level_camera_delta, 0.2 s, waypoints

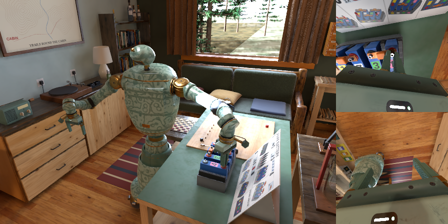R -648 752 1365, 3 100 9, -93 -1 36, 110. L 249 656 862, -1 100 1, -73 0 -68, 9. Base. Camera 802, -1 41 91, 100 2 0

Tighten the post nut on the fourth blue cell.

R500501500501500500500 L500500500499600501491 B500500500
